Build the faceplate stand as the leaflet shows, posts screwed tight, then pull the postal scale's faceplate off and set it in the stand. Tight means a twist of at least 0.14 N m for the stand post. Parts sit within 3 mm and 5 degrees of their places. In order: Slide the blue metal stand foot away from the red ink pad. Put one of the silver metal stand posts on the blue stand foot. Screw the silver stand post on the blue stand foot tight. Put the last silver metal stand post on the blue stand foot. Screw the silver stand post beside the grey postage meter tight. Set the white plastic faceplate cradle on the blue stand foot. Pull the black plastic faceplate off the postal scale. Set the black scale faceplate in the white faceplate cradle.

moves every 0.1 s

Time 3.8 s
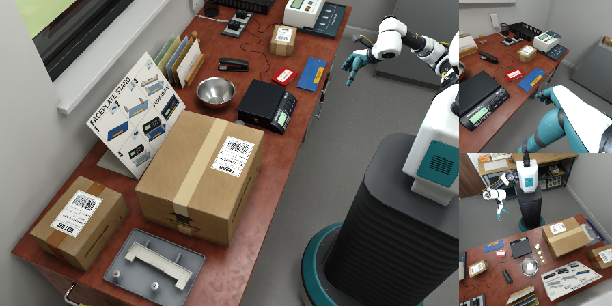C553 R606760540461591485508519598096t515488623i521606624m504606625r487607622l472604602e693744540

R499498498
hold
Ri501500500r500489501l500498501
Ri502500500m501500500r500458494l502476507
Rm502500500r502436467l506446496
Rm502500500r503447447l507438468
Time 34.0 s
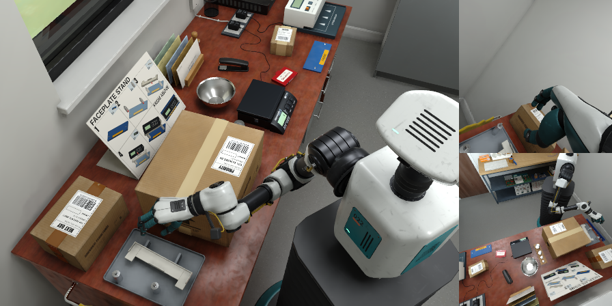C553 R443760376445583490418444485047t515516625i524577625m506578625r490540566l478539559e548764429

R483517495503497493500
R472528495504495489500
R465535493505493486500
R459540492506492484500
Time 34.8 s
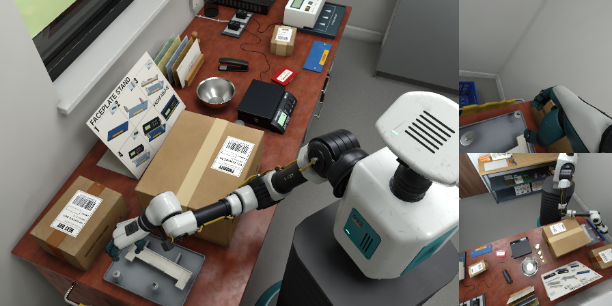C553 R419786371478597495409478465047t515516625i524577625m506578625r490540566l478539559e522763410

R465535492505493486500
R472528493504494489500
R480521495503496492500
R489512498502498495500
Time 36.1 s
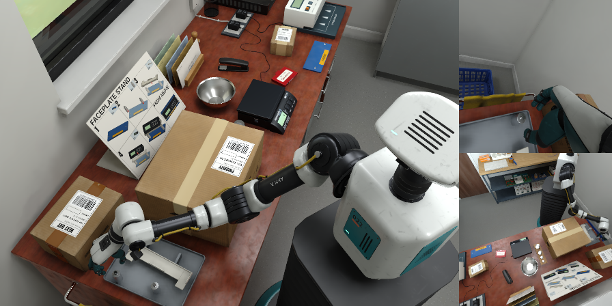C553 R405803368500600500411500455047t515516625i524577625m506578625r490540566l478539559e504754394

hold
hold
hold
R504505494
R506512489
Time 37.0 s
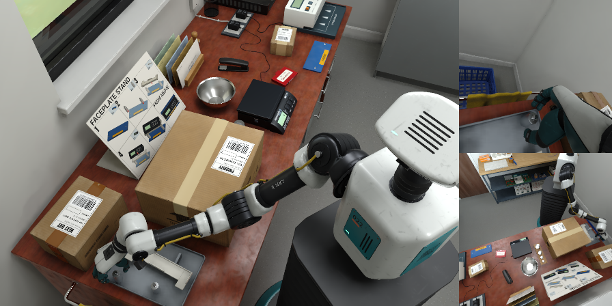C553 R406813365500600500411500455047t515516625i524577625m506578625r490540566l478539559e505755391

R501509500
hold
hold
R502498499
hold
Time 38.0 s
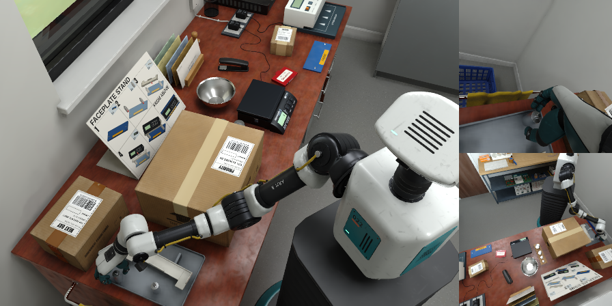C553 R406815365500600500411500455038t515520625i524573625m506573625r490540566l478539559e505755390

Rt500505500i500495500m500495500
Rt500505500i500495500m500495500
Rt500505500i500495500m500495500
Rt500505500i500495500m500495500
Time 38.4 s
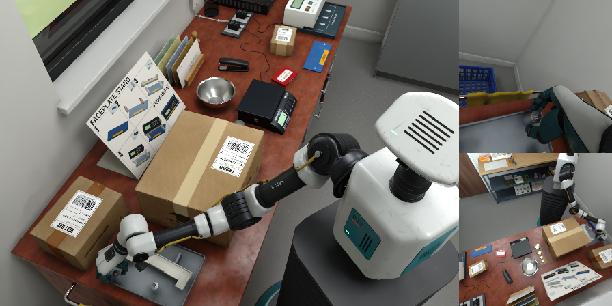C553 R406815365500600500411500455027t515526625i524567625m506567625r490540566l478539559e505755390

Rt500505500i500495500m500495500
Rt500501500i500495500m500495500
Ri500495500m500495500
Rt500506498i500498499m500498499r500500499
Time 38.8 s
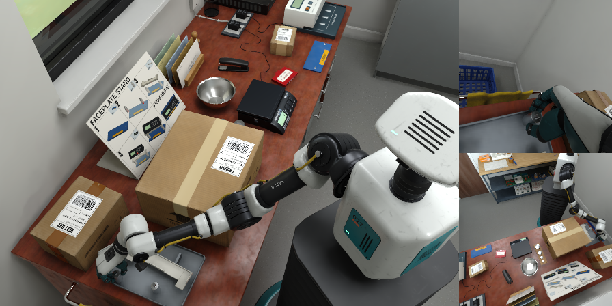C553 R406815365500600500411500455021t515526625i524562626m506562626r490540566l478539559e505755390

Rt501517495i499496498m500496497r500500497l501501498
Rt502525492i498492497m499493496
R501496500t502525492i498489497m499490496r500500497l501501497
R501488500t502522492i498488496r500500497
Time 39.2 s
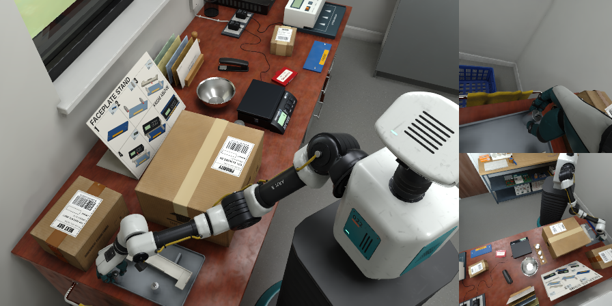C553 R406815365500600500411500455017t515531624i524563626m506563625r490540564l479540557e505755390

R501477500t502521493r500500497l500500498
R502464500500499500500m500489495r500500497l500500498
R503454502501498500500r500500497l500500498
R505450510502493500500
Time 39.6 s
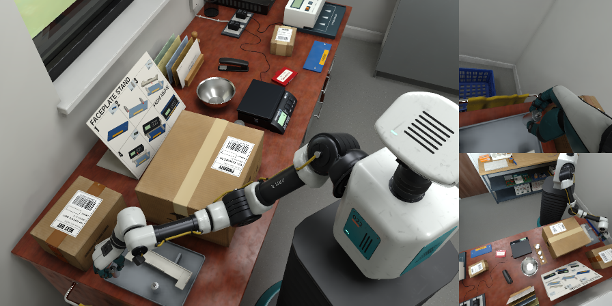C553 R406802366500600500411500454017t515531624i524562625m506562625r490540560l479540555e506755393

R509452519502487499500r500501497l500501498
R513457529503479498500
R515461535504474497500
R517463537504471497500r500501498l500501498
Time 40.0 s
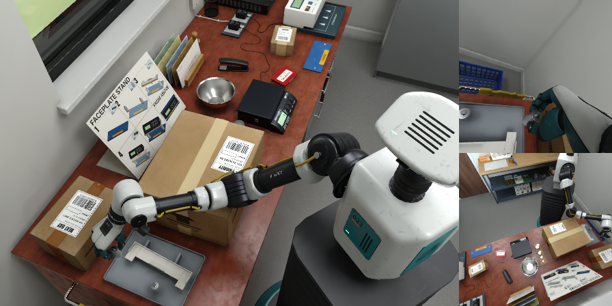C553 R410787374501600504423503437017t515531624i524562625m506562625r490541558l478541553e503751407

R519463537503470497500
R520463537501469497500
R521463537500469497500r499502499
R521462537498469498500
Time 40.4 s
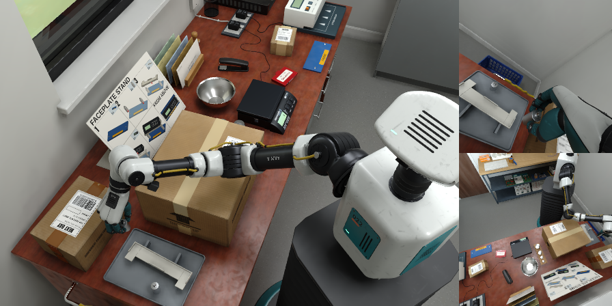C553 R418772391501600509460508409017t515531624i524562625m506562625r490542556l478542551e500740425

R521462536497470498500
R521464535495473499500
R520466532494476499500
R517473526495481499500
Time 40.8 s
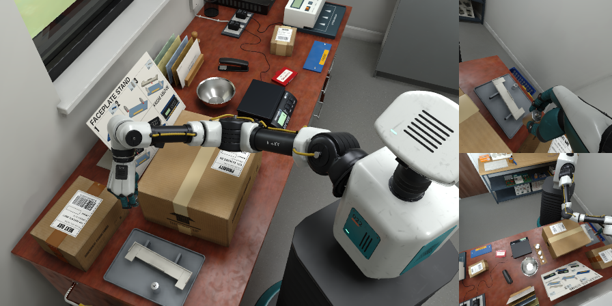C553 R426758405500600504497504400017t515531624i524562625m506562625r490543556l478542551e500726439

R512480517496486500500
R507489508
R503495503499497500500
hold
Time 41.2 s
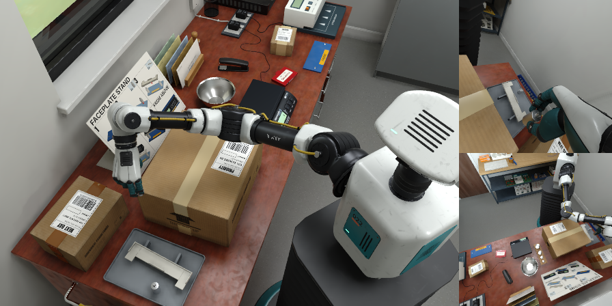C553 R429754409499600500510500400017t515531624i524562625m506562625r490543556l478542551e500722442

R501498499500500499500
hold
hold
hold
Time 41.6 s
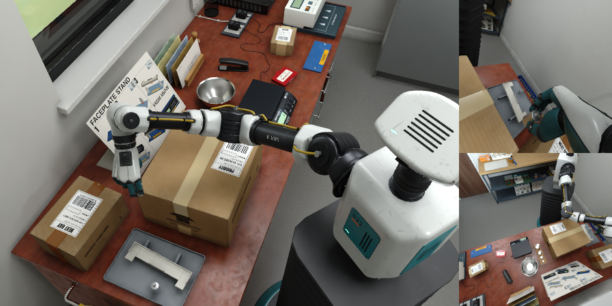C553 R429754409500600500510500400017t515531624i524562625m506562625r490543556l478542551e500722441

B499499499
B496497496
B491493492
B485489487
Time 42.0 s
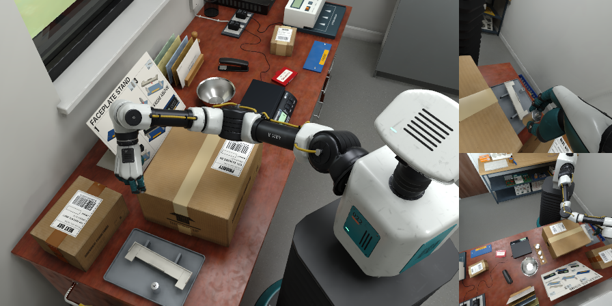C553 R430754414500600500508500400017t515531624i524562625m506562625r490543556l478542551e502722444

B481486482
B476483478
B472481474
B469478471
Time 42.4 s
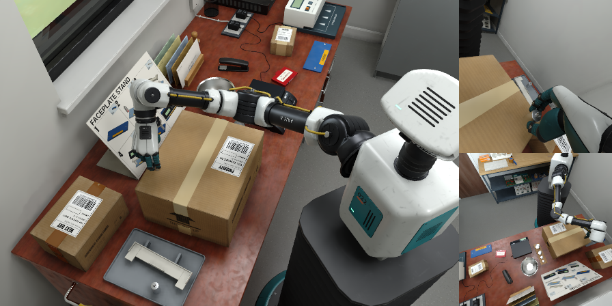C553 R440754436500600500501500400017t515531624i524562625m506562625r490543556l478542551e512722460

B467476469
B464474467
B462474465
B461473464
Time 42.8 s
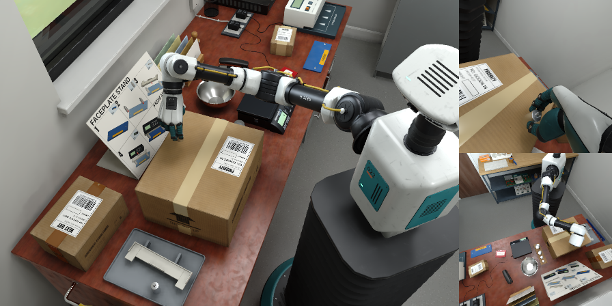C553 R457754466500600500492500400017t515531624i524562625m506562625r490543556l478542551e530722482

B461473464
B462473465
B462473465
B464475467
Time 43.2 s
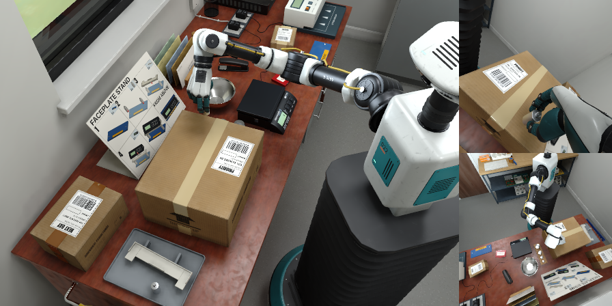C553 R478754496500600500481500402017t515531624i524562625m506562625r490543556l478542551e552722504

B467477469
B471479472
B474481476
B478484479
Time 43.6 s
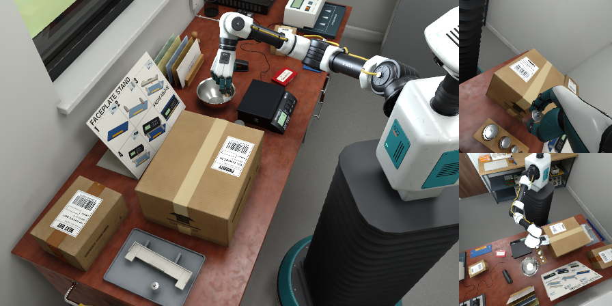C553 R496753517500600500474500403017t515531624i524562625m506562625r490543556l478542551e572722521

B483488484
B488491488
B493495493
B497497497
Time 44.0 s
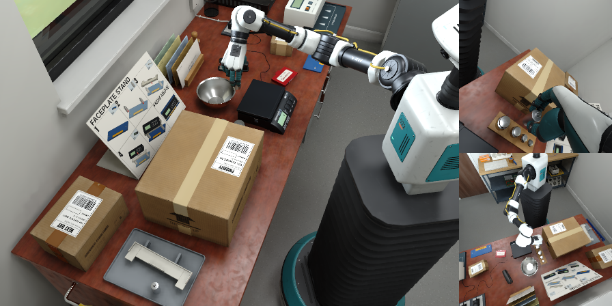C553 R503753525500600500471500404017t515531624i524562625m506562625r490543556l478542551e580722527

B498497497
B496493494
B493489489
B490484485
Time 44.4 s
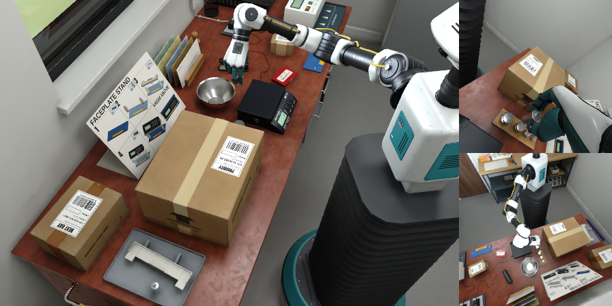C553 R505754529500600500470500405017t515531624i524562625m506562625r490543556l478542551e584722531

B488480481
B485475478
B483472474
B481469471
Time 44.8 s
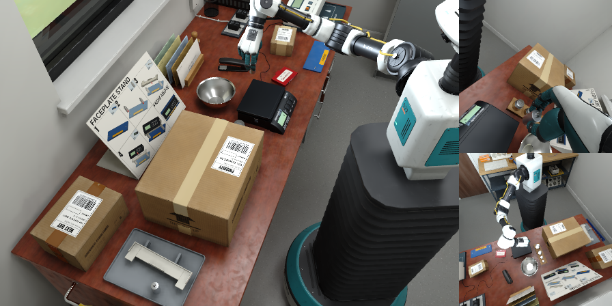C553 R520754550500600500463500407017t515531624i524562625m506562625r490543556l478542551e596722544

B480468469
B478465467
B477464466
B477463465
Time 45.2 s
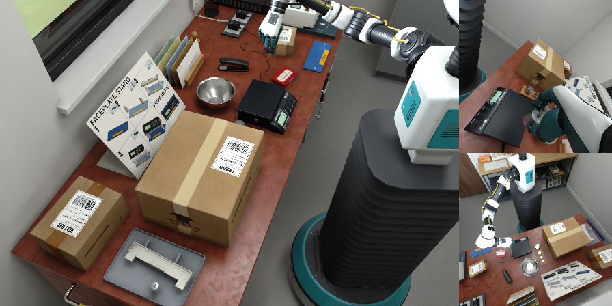C553 R540754575500600500454500411017t515531624i524562625m506562625r490543556l478542551e615722561

B477463465
Rt501521493i498487495m500490496 B477463465
B477464466
B478466467
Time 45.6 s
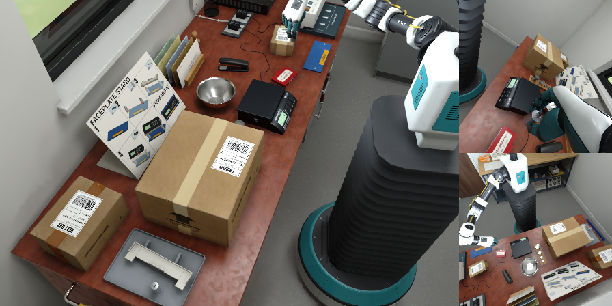C553 R565754599500600500445500416017t515530624i524561625m507562625r490543556l478542551e638722578

B480468469
B482470471
B483472474
B485476478
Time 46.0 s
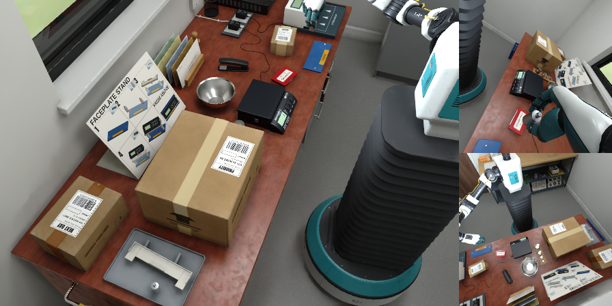C553 R586754616500600500439500421017t515530624i524561625m507562625r490543556l478542551e657722589

B488480481
B491485485
B493489489
Rt503522493 B496493494
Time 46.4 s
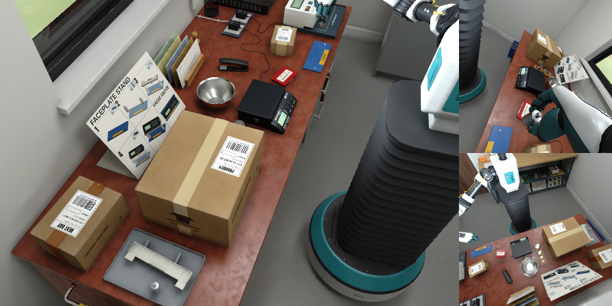C553 R597753624500600500435500424017t515530624i524561625m507562625r490543556l478542551e669722595

hold
hold
hold
hold
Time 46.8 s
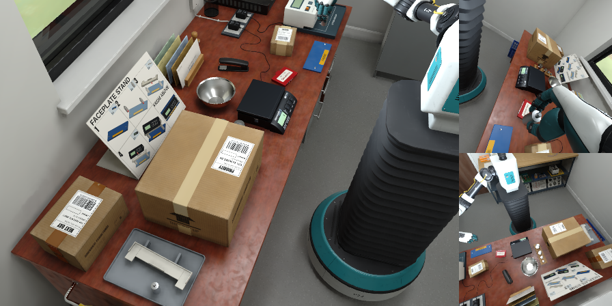C553 R597754624500600500435500424017t515530624i524561625m507562625r490543556l478542551e670722596

hold
R502508499
R501519498
R501529498
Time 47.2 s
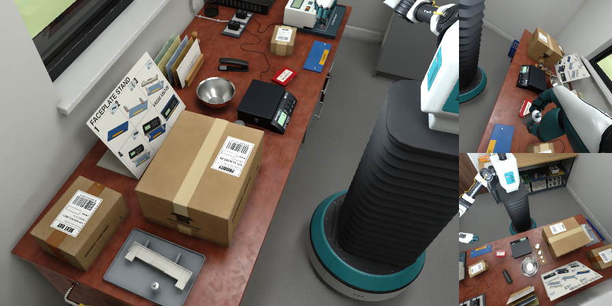C553 R597757624500600500435500424017t515530624i524561625m507562625r490543556l478542551e670723595

R501532498
R501534498
R501535498
R501534498500499500500
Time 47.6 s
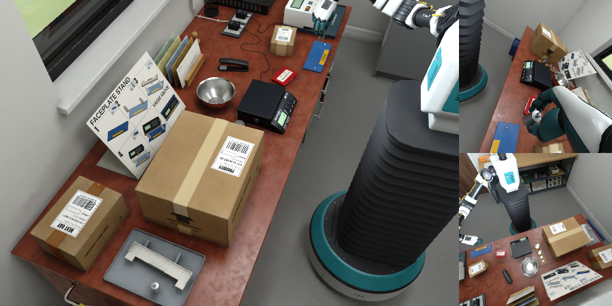C553 R597774624500600500435500424017t515530624i524561625m507562625r490543556l478542551e669729593

R501534498
R501533497
R501534498t504522492
R501534498
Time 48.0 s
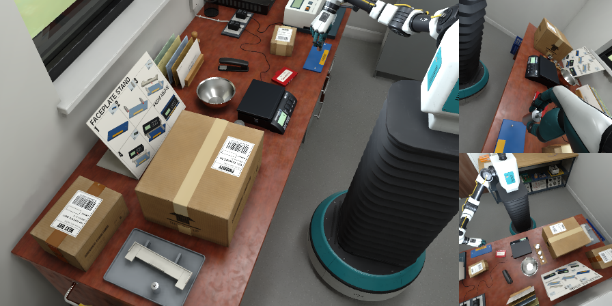C553 R597788624500600499436500423017t516530624i524561625m507562625r490543556l478542551e666735589

R500534498
R501533498
R501532498501499501500
R501527498
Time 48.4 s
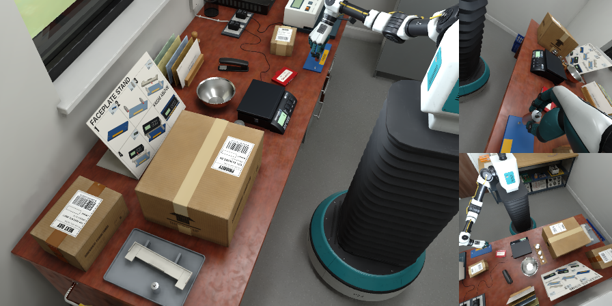C553 R597803623500600500437499423017t516530624i524562625m507562625r490543556l478542551e661740585

R501521498
R501511498
hold
hold
hold
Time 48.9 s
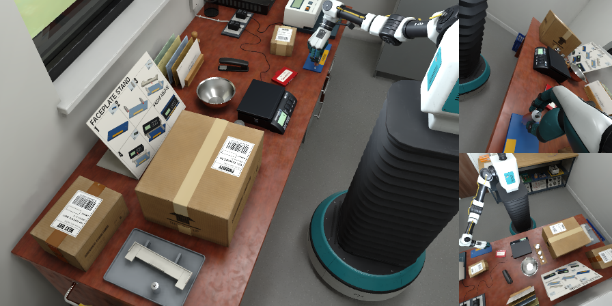C553 R597807623499600500437500423017t516530624i524562625m507562625r490543556l478542551e657741583

hold
hold
R501497499
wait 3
R501498498
R501499499
R501501499
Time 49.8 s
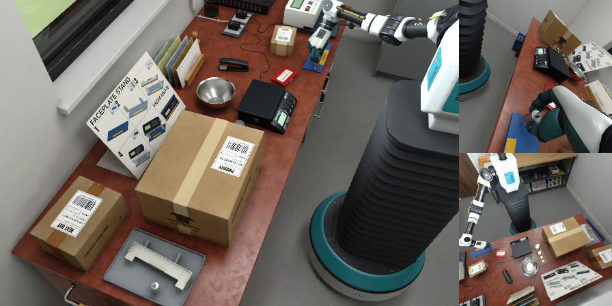C553 R597808624499600500437500423017t516530624i524562625m507562625r490543556l478542551e657741583

R501501499t501522493
R501501498
R501500498
R500500498
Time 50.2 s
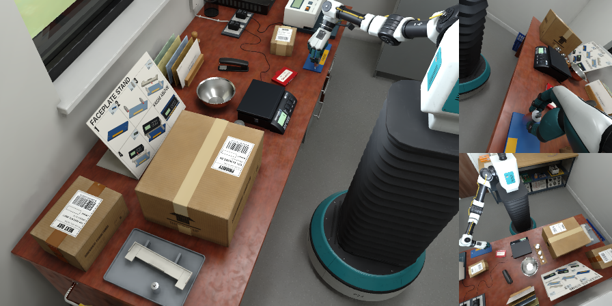C553 R597809624500600500437500423017t515530624i524561625m507562625r490543556l478542551e656741583

R501500498
R501500498500503500500
R501500498500507500500
R501500499500513500500
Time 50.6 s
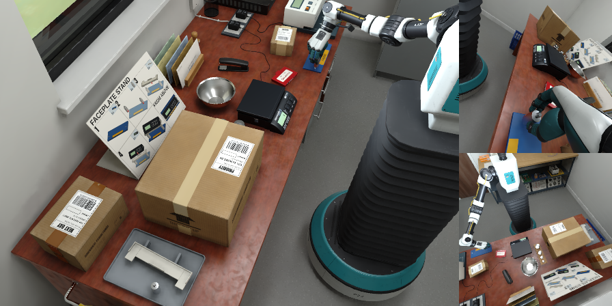C553 R597810624500600500432500427017t515530624i524561625m507562625r490543556l478542551e657741583

R501500499500519500500
R502500499500526500500
R501500498500532500500
R501501498500537500500
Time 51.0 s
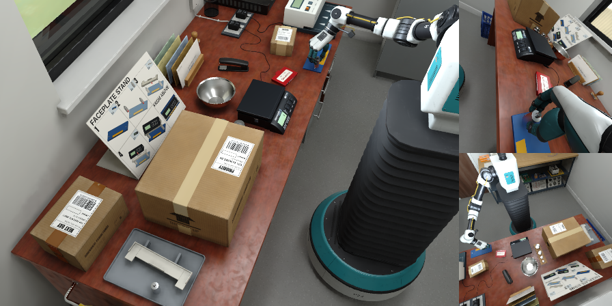C553 R598811624501600500410500457017t515530625i524561625m507562625r490543556l478542551e672744583

R500501498501541500500
R501501499501543500500
R500500498500543501500
R500501499500542501500
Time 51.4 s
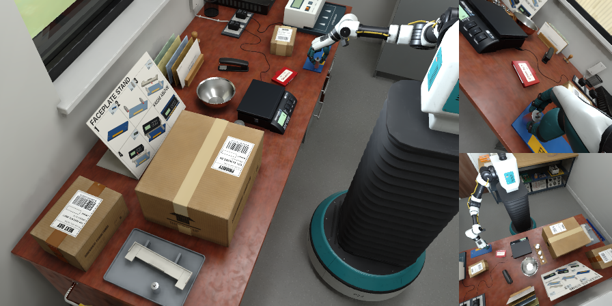C553 R598812624500600499401500515017t515530625i524561625m507562625r490543556l478542551e687746580

R499501499501543501500
R500501499501543500500t503522492
R500501499501544500500
R500502500500544499500
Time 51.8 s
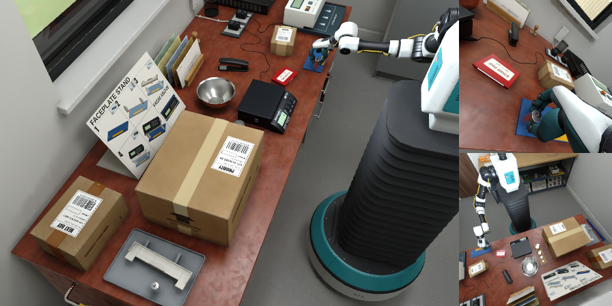C553 R598812624499600500426500568017t515530624i524561625m507562625r490543556l478542551e688755571

R500502500500544499500
R500502500500544499500
R501501499501544499500
R500500499501544499500
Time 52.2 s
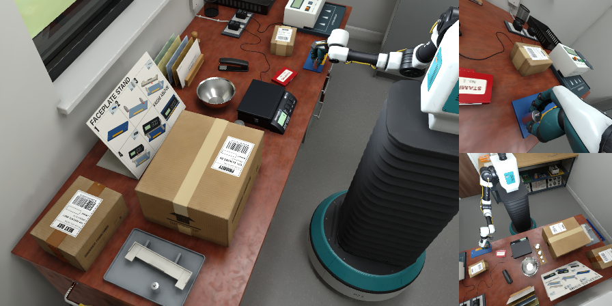C553 R597812624498600499470500596017t516530624i524561625m507562625r490543556l478542551e677763561

R501500499500544498500
R501501499500544498500
R501501499500544499500
R501501499500543499500
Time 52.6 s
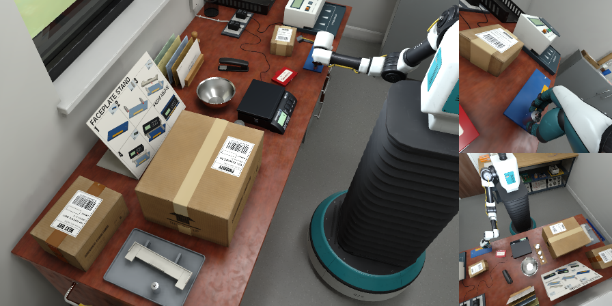C553 R597813624499600500538500593017t516529624i524561625m507561624r490543556l478542551e658764555

R501501499499543499500
R501501499499542499500
R501501499500541499500
R501501499500537499500
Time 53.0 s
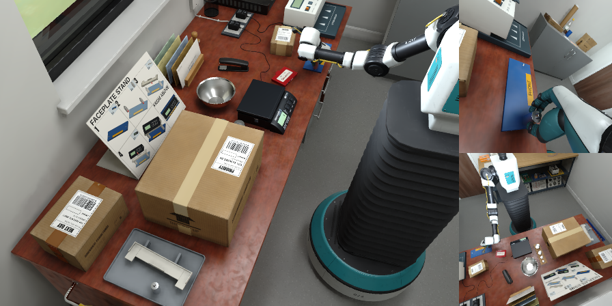C553 R597813624500600501582500557017t515529624i524560624m507561624r490543556l478542551e640757556

R502501499499532500500
R502500499499526500500
R502500499500520500500
R502500499500514500500
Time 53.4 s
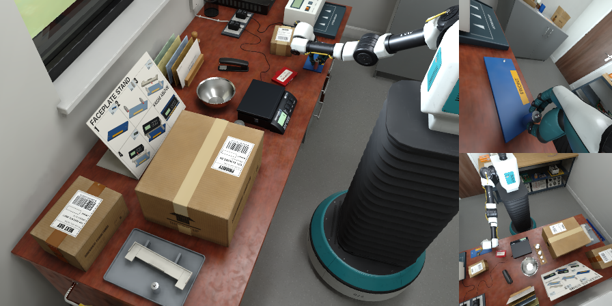C553 R597813624500600501596500527017t515529624i524560624m507561624r490543556l478542551e628746560

R502500499500508500500
R502500499499503500500
hold
Rt505523493i497490497m499492497
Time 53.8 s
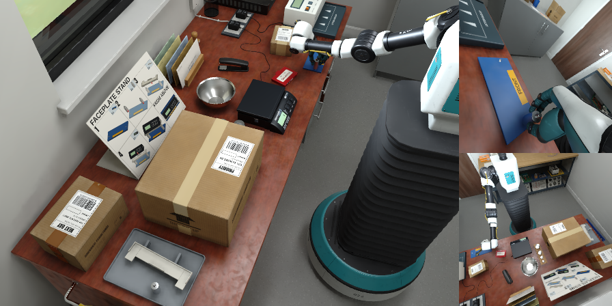C553 R597813624500600500598500522017t515529624i524560624m507561624r490543556l478542551e626743561

R501498499500500500500
hold
hold
hold
hold
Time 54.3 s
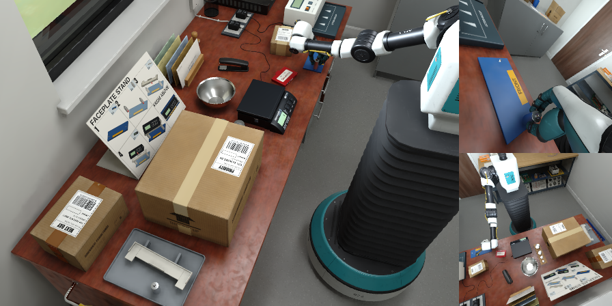C553 R597813624500600500598500522017t516530625i523562625m506561625r490543556l478542551e625743561

R501498499t503523492
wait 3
Rt501515496i499492498m500494498
Rt500504499i500498499m500499499
Rt500498500i500501500m500501500
Rt500497500i500504500m500504500
Rt500494500i500507500m500507500r500499501l500500501
Rt500491499i500511500m500512500r500498504l501498503
Rt500493499i500508500m501508500l501497504
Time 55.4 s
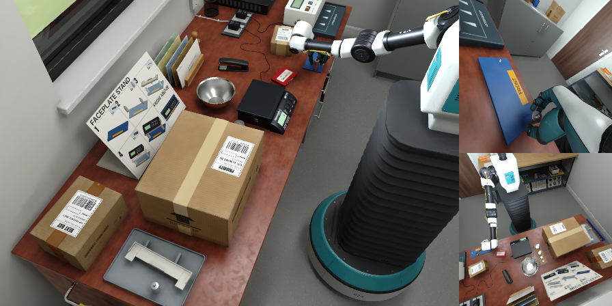C553 R597813624500600500598500522031t516523625i523569625m505569625r490542557l478541552e625743561

Rt499497500i500504500r500499506l500499503
Rl500500502
Rl500500502
R501498498500498501500r500500502
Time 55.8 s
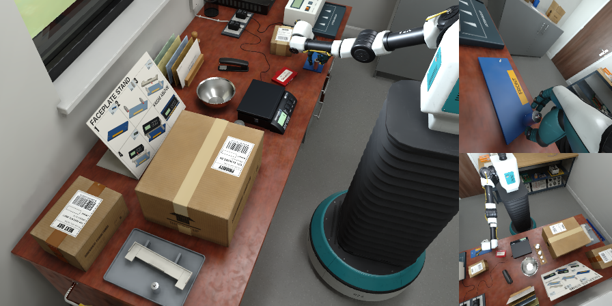C553 R597813624500600500598500522038t515520625i523573625m506573625r490541563l478540556e625743561

R502498499499490502500r500500502l501500502
R504498499499483503500r500500502
R504498500498477505500r500500502l501500502
R503499500496467507500
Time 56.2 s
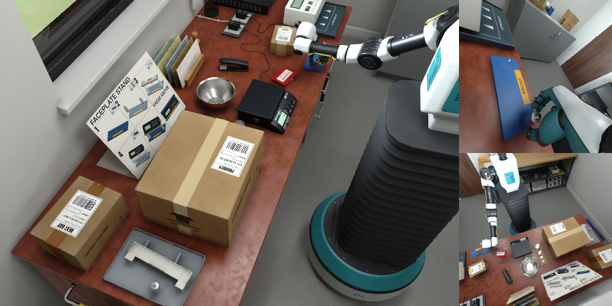C553 R598813624496600498591504541038t515520625i523573625m506573625r490541565l479540558e635752559

R502499501495458508500r500499501
R501499501493450508500l500500501
R500498502490444508500
R498498502488441505500
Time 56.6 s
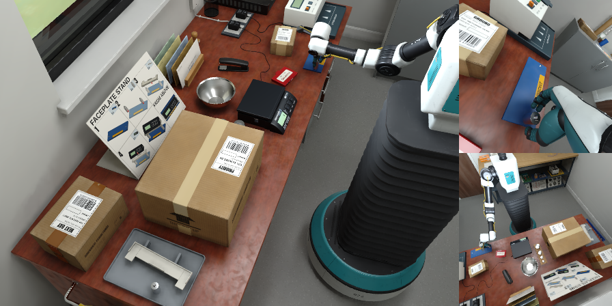C553 R598813624491599486554517582038t515520625i523573625m506573625r490540566l479539559e656760561

R497498502487440503500
R496499501489440501500
R496498500493442500500
R496498498497442500500
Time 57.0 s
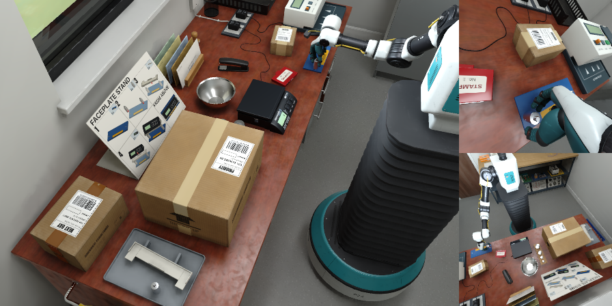C553 R597813624512594469468533589038t515520625i523573625m506573625r490540566l478539559e665757569

R496497497499443500500
R497498496500443500500
R498498496500444500500
R499499496500444500500
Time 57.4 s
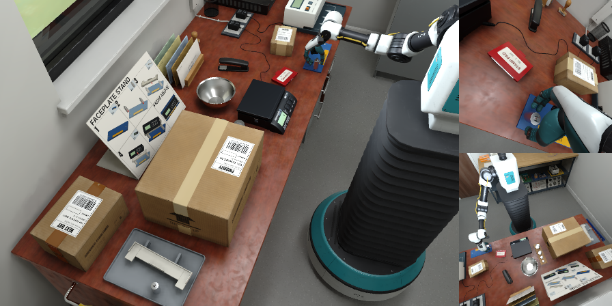C553 R597813624530594483419534547038t515520625i523573625m506573625r490540566l478539559e666754573

R500498496500444500500
R501498495500444501500
R501498495500444501500
R502498495500443500500
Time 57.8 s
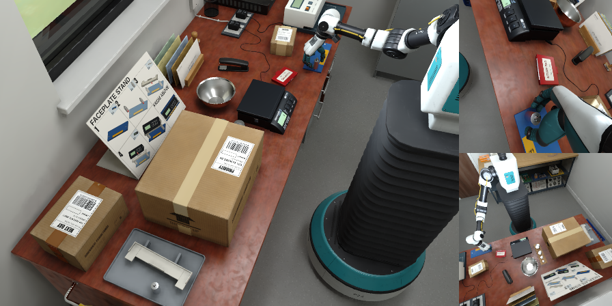C553 R597813623532594512412534467038t515520625i523573625m506573625r490540566l478539559e660751575

R503498495500443500500
R504498496500442500500
R504498497500441500500
R505498497500439500500
